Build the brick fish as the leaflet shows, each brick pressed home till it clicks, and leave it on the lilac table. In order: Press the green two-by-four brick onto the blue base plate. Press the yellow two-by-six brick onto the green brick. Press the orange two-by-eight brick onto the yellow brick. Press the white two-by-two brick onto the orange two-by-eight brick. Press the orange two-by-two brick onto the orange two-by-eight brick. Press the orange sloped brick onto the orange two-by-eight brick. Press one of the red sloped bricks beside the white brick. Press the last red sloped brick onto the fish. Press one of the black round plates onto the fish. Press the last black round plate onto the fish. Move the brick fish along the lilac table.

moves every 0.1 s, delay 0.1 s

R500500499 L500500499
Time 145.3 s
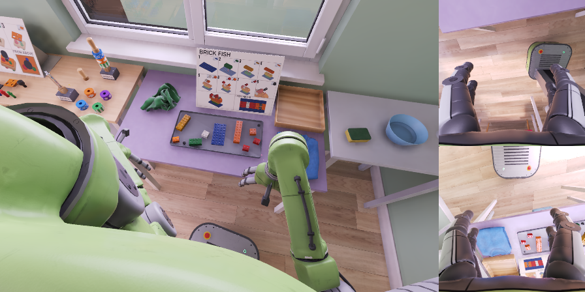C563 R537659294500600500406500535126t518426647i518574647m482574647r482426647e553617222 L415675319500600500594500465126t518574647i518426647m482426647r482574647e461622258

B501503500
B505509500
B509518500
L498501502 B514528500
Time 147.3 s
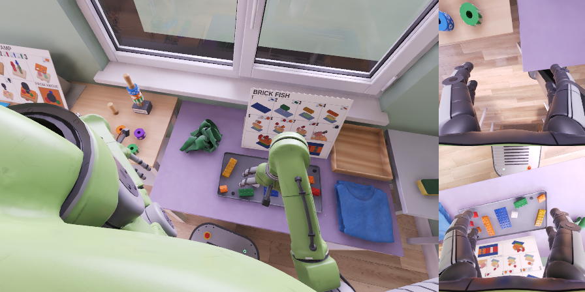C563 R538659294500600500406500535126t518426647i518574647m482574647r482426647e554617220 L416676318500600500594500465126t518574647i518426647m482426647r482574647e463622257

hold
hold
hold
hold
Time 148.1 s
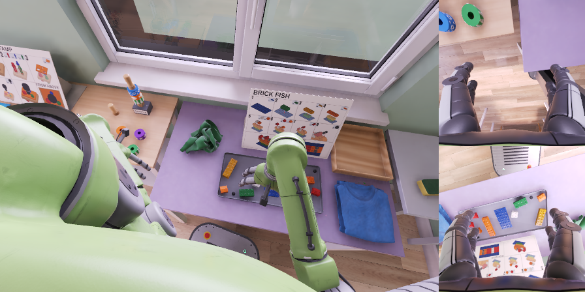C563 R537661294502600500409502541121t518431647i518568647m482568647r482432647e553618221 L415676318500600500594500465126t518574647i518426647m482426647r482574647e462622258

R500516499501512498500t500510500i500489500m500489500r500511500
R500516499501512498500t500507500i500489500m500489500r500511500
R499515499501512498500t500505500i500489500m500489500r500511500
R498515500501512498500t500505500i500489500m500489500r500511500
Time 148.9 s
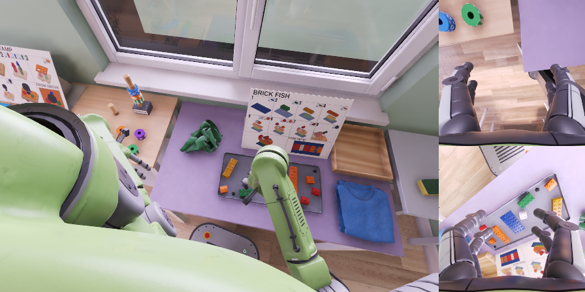C563 R536675295510600501429506570075t518451647i518542647m482542647r482458647e554623221 L415675319500600500594500465126t518574647i518426647m482426647r482574647e462622258

R500516499501512498500t500509500i500488500m500488500r500512500
R499516499500512498500t500509500i500488500m500488500r500512500
R499516500500512498500t500509500i500494500m500494500r500506500
R499516500500511497500t500512500i500495500m500495500r500505500
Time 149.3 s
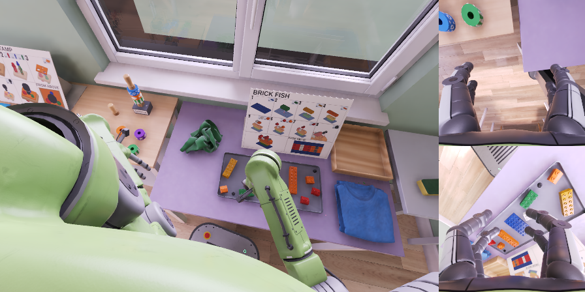C563 R536682295512599499442508581054t518460647i518530647m482530647r482470647e553624222 L415675319500600500594500465126t518574647i518426647m482426647r482574647e461622258

R499516500500511497500t500502499i500497499m500497499r500503499
R500517499500512498500t500509498i500484496m500484496r500516496
R500517499500512498500t500503500i500499500m500499500r500501500
R500516499500512498500t500504501
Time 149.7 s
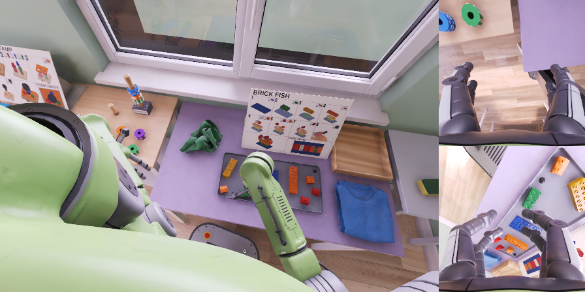C563 R536690295516599495459511591033t518471646i518520645m482520645r482480645e552625225 L415675319500600500594500465126t518574647i518426647m482426647r482574647e462622258

R499516500500511498500t500502501
R499517500500511498500
R500517500500511498500
R500517499499511498500
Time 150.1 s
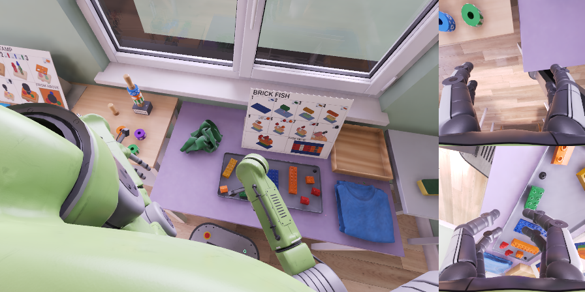C563 R536698295519598492476513596038t518473647i518526647m482526647r482474647e551627228 L415675319500600500594500465126t518574647i518426647m482426647r482574647e462622258

R500516499499511498500
R500517500499510498500
R500517500500509499500
R499517499500508499500
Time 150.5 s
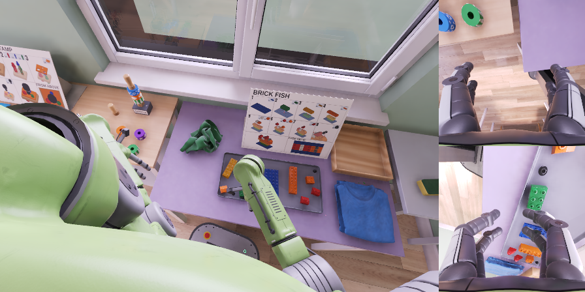C563 R536704295520597487490515598038t518473647i518526647m482526647r482474647e550628232 L415675319500600500594500465126t518574647i518426647m482426647r482574647e462622258

R500515499500507499500
R500512500500505499500
R500508499500502500500
R500504499
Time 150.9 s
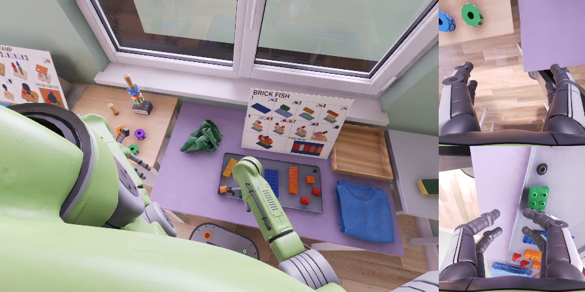C563 R535711295520597485499516599038t518473647i518526647m482526647r482474647e549629234 L415675319500600500594500465126t518574647i518426647m482426647r482574647e462622258

hold
R501500499
hold
R500500499
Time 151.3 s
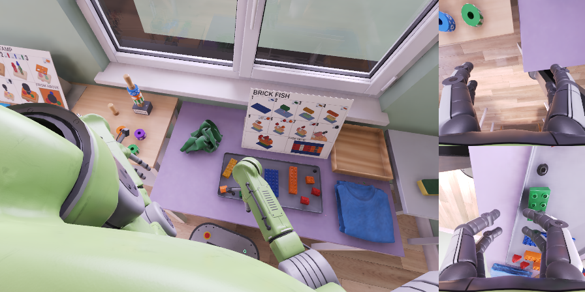C563 R535711295520597485499516599038t518473647i518526647m482526647r482474647e549630234 L415675319500600500594500465126t518574647i518426647m482426647r482574647e461622258

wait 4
R501499499
hold
hold
hold
R500500499
R499501500
R500502500
R500503500
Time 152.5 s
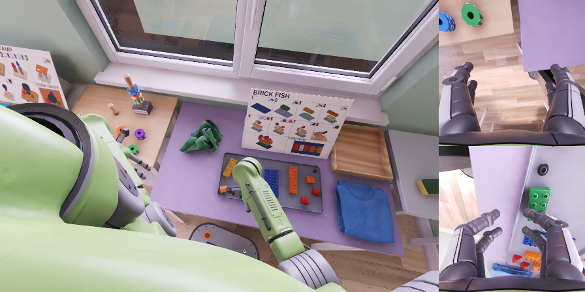C563 R535711295520597485499516599038t518473647i518526647m482526647r482474647e549630235 L415675319500600500594500465126t518574647i518426647m482426647r482574647e461622258

R500504499
R500503500
R500501503
R500500507
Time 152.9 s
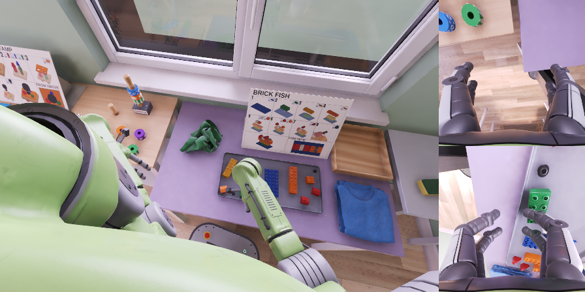C563 R535713295520597485499516599038t518473647i518526647m482526647r482474647e548630236 L415675319500600500594500465126t518574647i518426647m482426647r482574647e462622258

R500500508
R500499507
R501498504
R500496501i500501500
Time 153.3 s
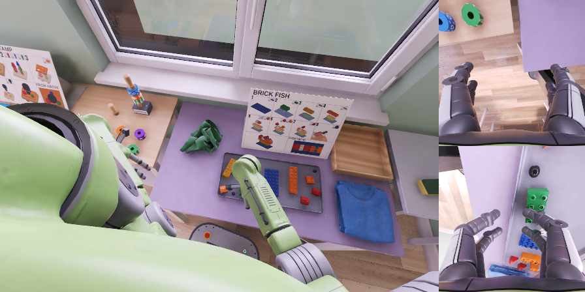C563 R535713298520597485499516599037t518473647i518526647m482526647r482474647e548630238 L415675319500600500594500465126t518574647i518426647m482426647r482574647e462622258

R500493499
R500491501502499502500
R496492511506499507500
R493496519509500512500
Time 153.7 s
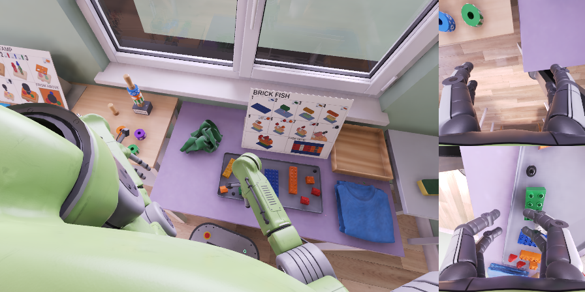C563 R535710299519597486498514599038t518473647i518527647m482526647r482474647e548629237 L415675319500600500594500465126t518574647i518426647m482426647r482574647e462622258

R492499521509500513500
R494502517508499510500
R496504510505500506500
R499505503502500503500
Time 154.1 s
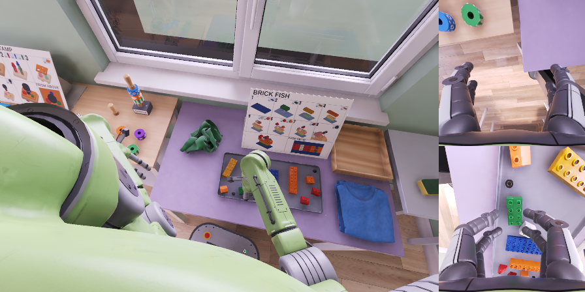C563 R531710308502600498496502600038t518473647i518527647m482526647r482474647e549630236 L415675319500600500594500465126t518574647i518426647m482426647r482574647e461622258

R500504500
R500502499
hold
hold
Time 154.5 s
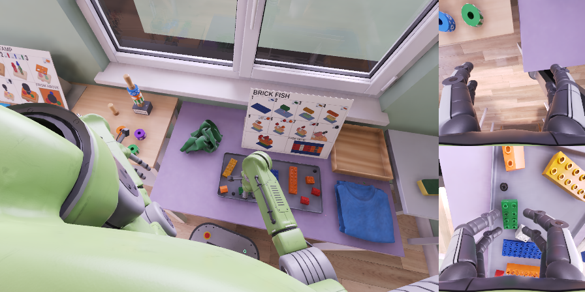C563 R531712309500600500496500600038t518473647i518527647m482526647r482474647e549631236 L415675319500600500594500465126t518574647i518426647m482426647r482574647e462622258

R500504497
R499508496501499500500
R499512497
R500512499
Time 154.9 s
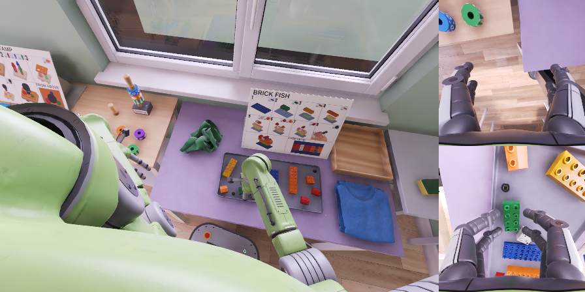C563 R530714308500600500495500600038t518473647i518527647m482526647r482474647e549631236 L415675319500600500594500465126t518574647i518426647m482426647r482574647e461622258

R500510500
R500506500
R500503499500500500500
hold
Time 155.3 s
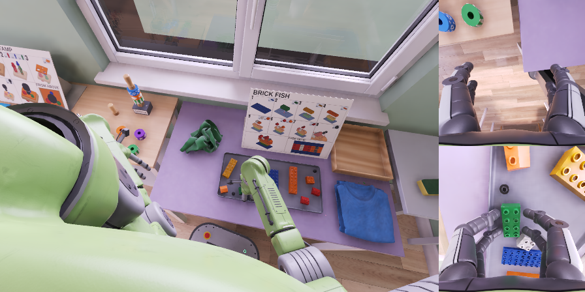C563 R530718308500600500495500600038t518473647i518527647m482526647r482474647e549632237 L415675319500600500594500465126t518574647i518426647m482426647r482574647e462622258

hold
Rt500504500i500497500m500496500r500504500
Rt500506500i500494500m500494500r500506500
Rt500506500
Rt500506500i500494500m500494500r500506500
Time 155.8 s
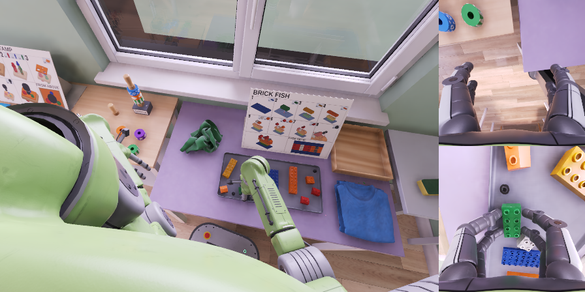C563 R530718308500600500495500600031t518477647i518524647m482523647r482477647e549632237 L415675319500600500594500465126t518574647i518426647m482426647r482574647e461622258

Rt500507498i500491497m500490497r500510497
Rt500520491i500472487m500471487r500529487
Rt500531483i500457474m500457474r500543474
R500498499t500531483i500457474m500456473r500543473
R500497499t500532483i500455473m500455472r500544472
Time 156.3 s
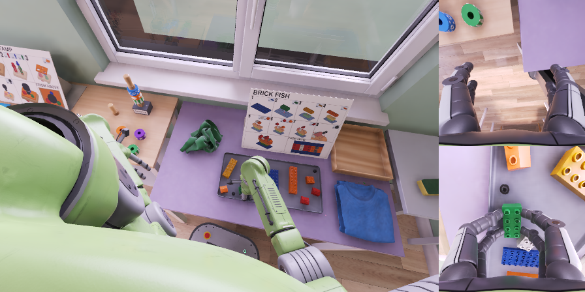C563 R530718308500600500495500600025t518480646i518521646m482521646r482480646e549632237 L415675319500600500594500465126t518574647i518426647m482426647r482574647e461622258

R500494499t500532482i500454471m500454470r500545471
R501490499m500453470e501501497
R503483500500497500500t500533482e501499496
R506479501500492500500e501498497
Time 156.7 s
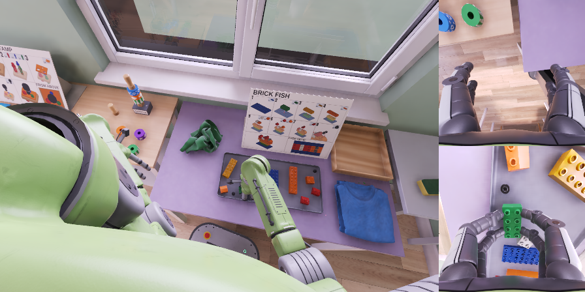C563 R531714308500600500494500600025t518481646i518521646m482521646r482480646e550632235 L415675318500600500594500465126t518574647i518426647m482426647r482574647e462622258

R513483504500482500500
R522491506500471499500
R526495509500466500500
R526497509500465500500
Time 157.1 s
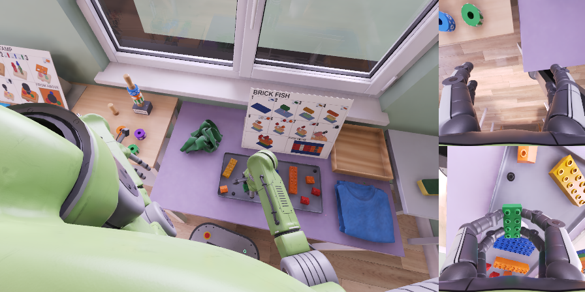C563 R537708310500600501463499593025t519481646i518521646m482521646r482480646e551632236 L415675319500600500594500465126t518574647i518426647m482426647r482574647e462622258

R526499508500465499500
R526499508500465499500
R526501507500465499500
R526502508500465499500
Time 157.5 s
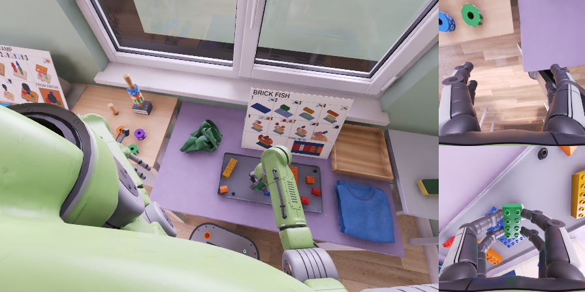C563 R549708314500600500421500562025t519481646i518521646m482521646r482480646e552633238 L415675319500600500594500465126t518574647i518426647m482426647r482574647e461622258

R524504507500467499500
R521505506500471500500
R516508504500479500500
R510510502501487499500
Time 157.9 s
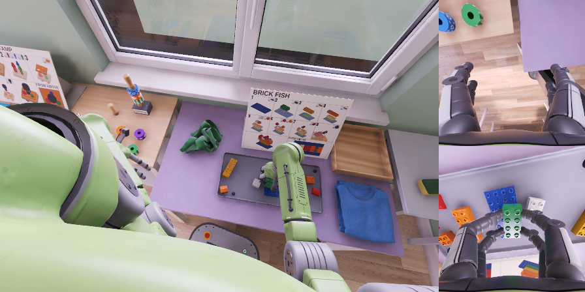C563 R558710317499600500402499521025t519481646i518521646m482521646r482480646e553634242 L415675319500600500594500465126t518574647i518426647m482426647r482574647e461622258

R504508501501494499500
R501506500
R500504499
R500502498
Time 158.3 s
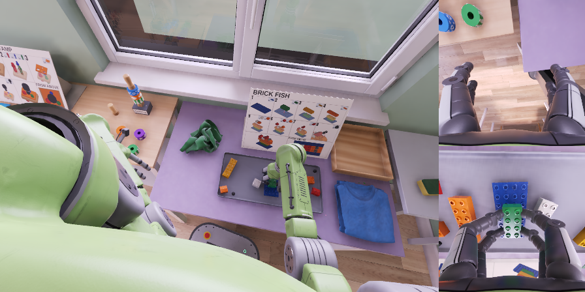C563 R560714318500600500401500512025t519481646i518521646m482521646r482480646e553635243 L415675319500600500594500465126t518574647i518426647m482426647r482574647e461622258

hold
hold
hold
R501500499500499501500
R502500498500498501500
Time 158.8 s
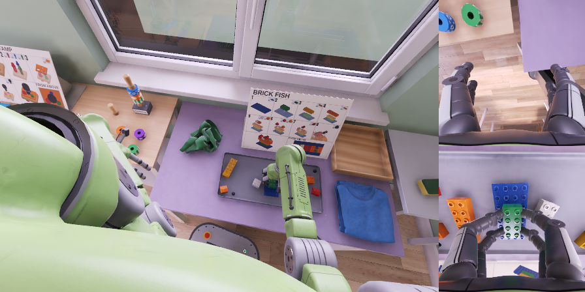C563 R560714318500600500401500512025t519481646i518521646m482521646r482480646e553635243 L415675319500600500594500465126t518574647i518426647m482426647r482574647e461622258

R502501498500498501500
R501501498
R500502499
R500502499
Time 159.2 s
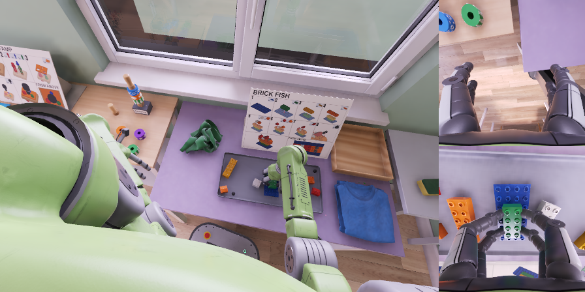C563 R561715318499600500401499510025t519481646i518521646m482521646r482480646e554635243 L415675319500600500594500465126t518574647i518426647m482426647r482574647e461622258

R500502499
hold
R500501499
hold
hold
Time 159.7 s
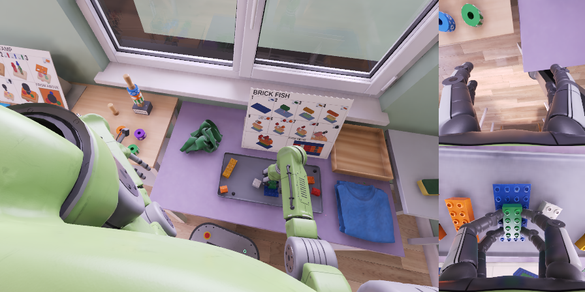C563 R561716318499600500401499510025t519481646i518521646m482521646r482480646e554635243 L415675319500600500594500465126t518574647i518426647m482426647r482574647e461622258

R500503499
R500506499
R500508499
R500510498
R500511498
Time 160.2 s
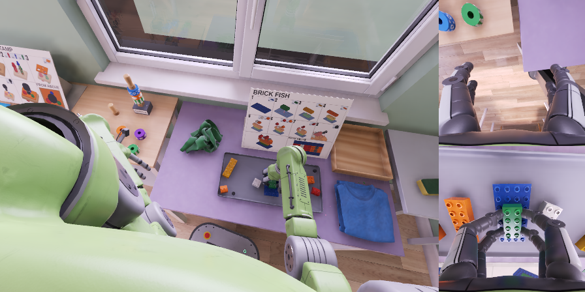C563 R561716319499600501401499510024t519481646i518521646m482521646r482480645e554635245 L415675319500600500594500465126t518574647i518426647m482426647r482574647e462622259

R500511499499500500500
R499510499499500498500
R499509498499500497500
R500509498501500500500
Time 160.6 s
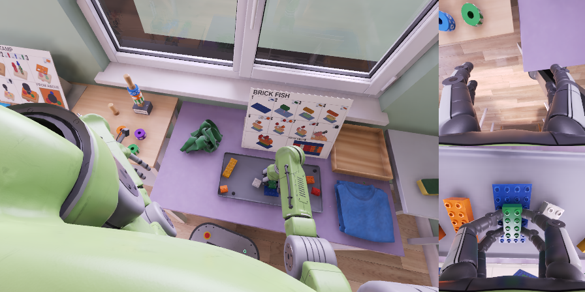C563 R561717319502600500401502510024t519481646i518521645m482520646r482480645e554635245 L415675319500600500594500465126t518574647i518426647m482426647r482574647e462622259

R500508498502500503500
R501508498500500504500
R501509498498500505500
R500508499497500502500
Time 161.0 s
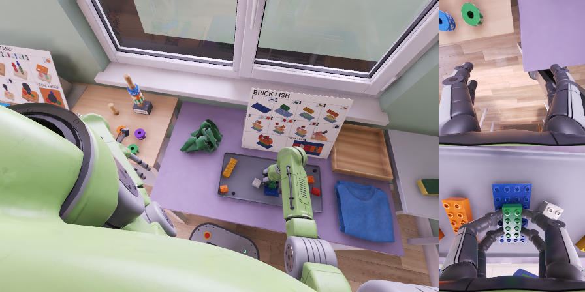C563 R561717319497600500401497510024t519481646i518521646m482521646r482480645e554635245 L415675319500600500594500465126t518574647i518426647m482426647r482574647e462622259

R500508499497500498500
R499506499499500498500
R500503498501500500500
R500501498
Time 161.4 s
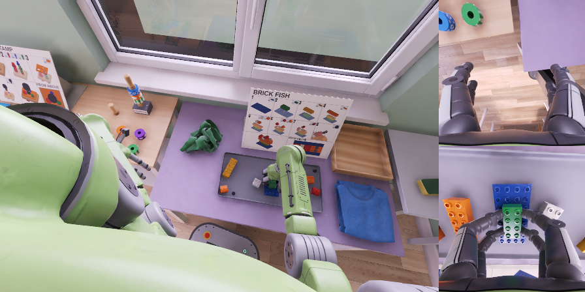C563 R561717319499600499401499510024t519481646i518521646m482521646r482480645e554635246 L415675319500600500594500465126t518574647i518426647m482426647r482574647e462622259

R500500498501500500500
hold
hold
Rt500525488i500463481m500462480r500536481
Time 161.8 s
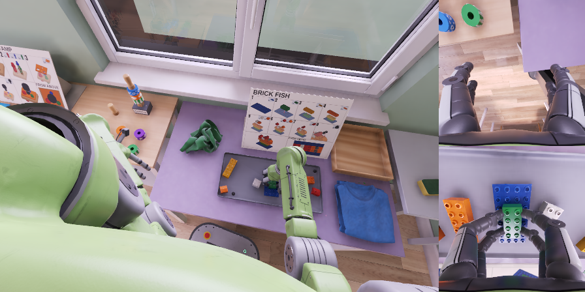C563 R561717318499600500401499510024t519481646i518521646m482521646r482480645e554635243 L415675318500600500594500465126t518574647i518426647m482426647r482574647e461622258

R500499499t500509497i500486496m500486496r500514496
Rt500499500i500500501m500500501r500500501
R500499499t500499500i500501500m500501500r500499500
R500498499t500499499i500501499m500501499r500499499
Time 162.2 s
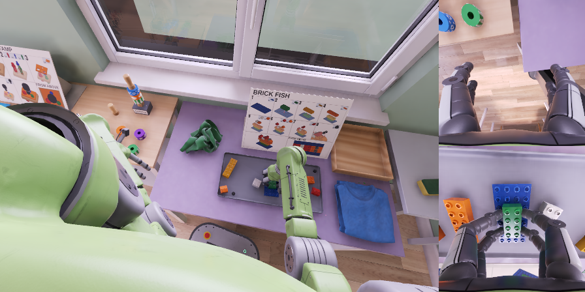C563 R561717318499600500401499510029t519478646i518523647m482523647r482478647e554635243 L415675319500600500594500465126t518574647i518426647m482426647r482574647e461622258

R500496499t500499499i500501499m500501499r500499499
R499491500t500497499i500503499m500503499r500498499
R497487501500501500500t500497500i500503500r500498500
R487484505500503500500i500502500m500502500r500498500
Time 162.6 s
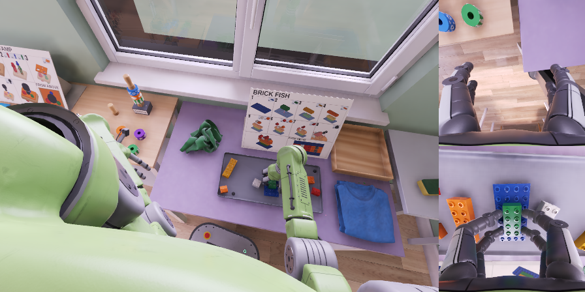C563 R560713318499600500401499511034t519476645i518526646m482525646r482476646e553634243 L415675319500600500594500465126t518574647i518426647m482426647r482574647e461622258

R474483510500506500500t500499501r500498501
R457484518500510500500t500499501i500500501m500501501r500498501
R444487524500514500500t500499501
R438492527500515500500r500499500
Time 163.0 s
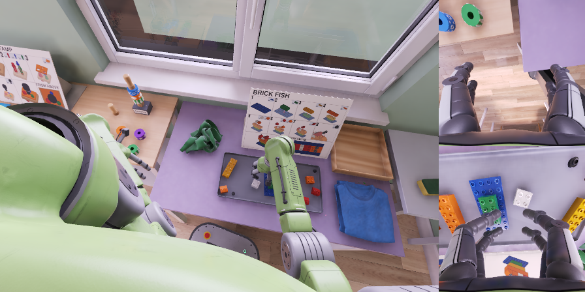C563 R546707324499600500402499522036t519474646i518527646m482527646r482474646e551633246 L415675319500600500594500465126t518574647i518426647m482426647r482574647e461622258

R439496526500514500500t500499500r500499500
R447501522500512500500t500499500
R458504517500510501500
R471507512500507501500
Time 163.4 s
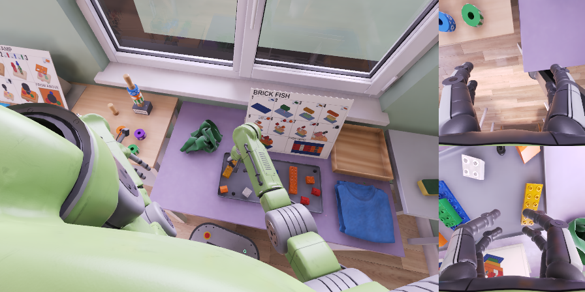C563 R520707335501600500409501542037t519473646i518527647m482527647r482473646e541627263 L415675318500600500594500465126t518574647i518426647m482426647r482574647e462622258

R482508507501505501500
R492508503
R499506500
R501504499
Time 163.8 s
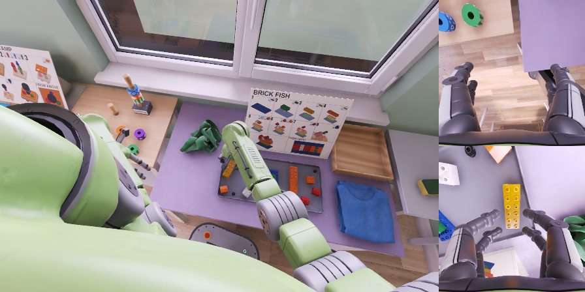C563 R515711337500600500411500546037t519473646i518527647m482527647r482473646e538626267 L415675318500600500594500465126t518574647i518426647m482426647r482574647e462622258

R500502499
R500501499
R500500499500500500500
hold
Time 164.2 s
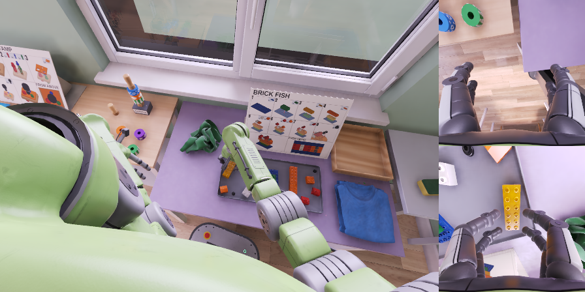C563 R515711337500600500411500546037t519473646i518527647m482527647r482473646e538626267 L415675318500600500594500465126t518574647i518426647m482426647r482574647e462622258

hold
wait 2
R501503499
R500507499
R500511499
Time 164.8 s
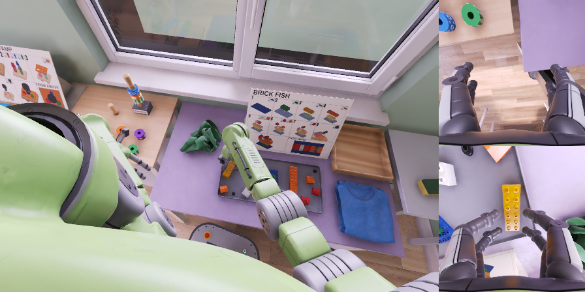C563 R515713337500600500411500546037t519473646i518527647m482527647r482473646e538626268 L415675318500600500594500465126t518574647i518426647m482426647r482574647e462622258

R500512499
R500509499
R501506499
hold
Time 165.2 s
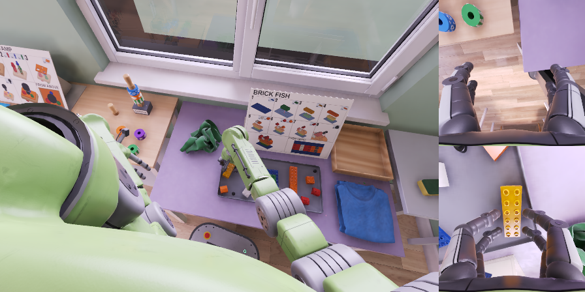C563 R515717337500600500411500546037t519473646i518527647m482527647r482473646e538626269 L415675318500600500594500465126t518574647i518426647m482426647r482574647e462622258

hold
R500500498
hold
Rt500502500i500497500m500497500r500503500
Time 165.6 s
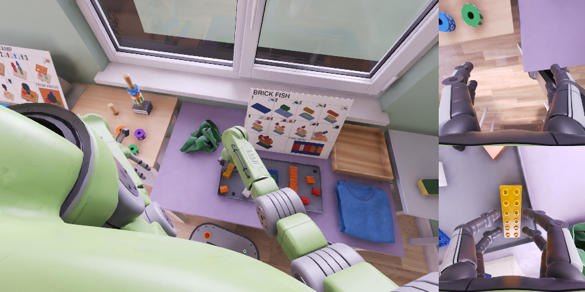C563 R515718337500600500411500546037t519473646i518527647m482527647r482473646e538626269 L415675318500600500594500465126t518574647i518426647m482426647r482574647e462622258

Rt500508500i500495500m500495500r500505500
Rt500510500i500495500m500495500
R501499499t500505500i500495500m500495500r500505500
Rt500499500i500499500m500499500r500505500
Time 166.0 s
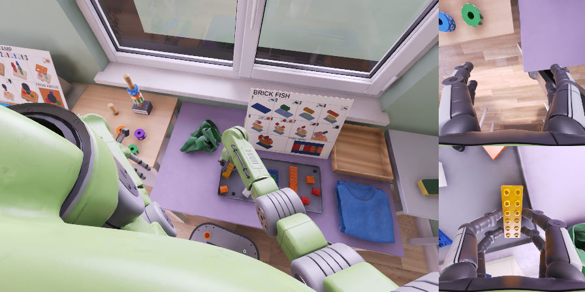C563 R515717337500600500411500546029t519479647i518524647m482523647r482478647e538626269 L415675318500600500594500465126t518574647i518426647m482426647r482574647e462622258

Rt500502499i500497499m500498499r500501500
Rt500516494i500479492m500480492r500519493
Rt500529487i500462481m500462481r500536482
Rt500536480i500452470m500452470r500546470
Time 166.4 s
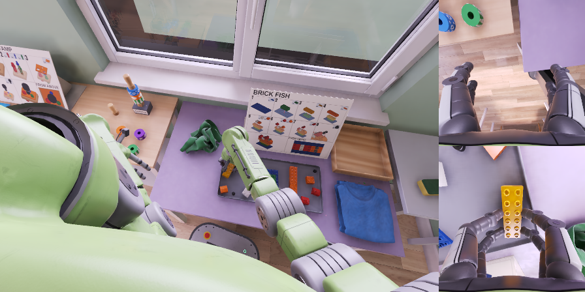C563 R515718337500600500411500546026t519481646i518522646m482521646r482480646e538626269 L415675318500600500594500465126t518574647i518426647m482426647r482574647e462622258

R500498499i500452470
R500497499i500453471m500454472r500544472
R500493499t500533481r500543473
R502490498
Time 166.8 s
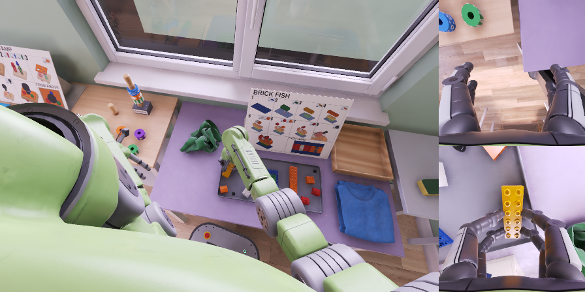C563 R515716337500600500411500546025t519482646i518522646m482521646r482481646e538626268 L415675318500600500594500465126t518574647i518426647m482426647r482574647e462622258

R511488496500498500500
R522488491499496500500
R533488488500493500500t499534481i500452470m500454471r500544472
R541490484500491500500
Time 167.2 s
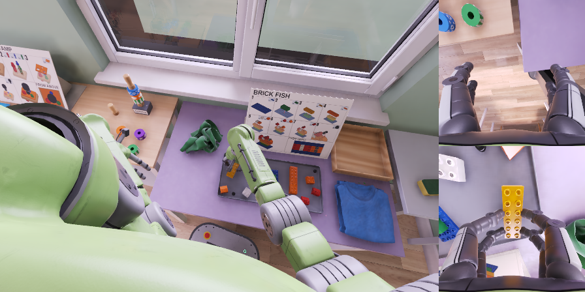C563 R521712335500600500409500542025t519482646i518522646m482521646r482481646e541627265 L415675318500600500594500465126t518574647i518426647m482426647r482574647e462622258

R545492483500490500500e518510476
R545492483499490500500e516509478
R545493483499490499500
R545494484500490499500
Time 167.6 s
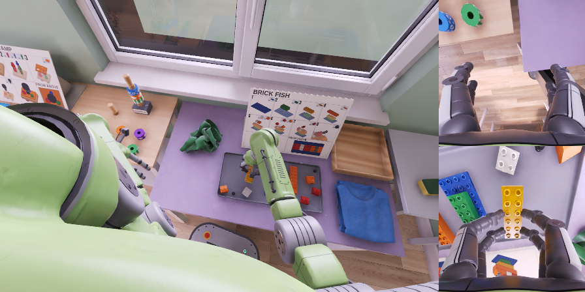C563 R542707328500600500404500527025t518482646i518522646m482521646r482481646e549631252 L415675318500600500594500465126t518574647i518426647m482426647r482574647e461622258

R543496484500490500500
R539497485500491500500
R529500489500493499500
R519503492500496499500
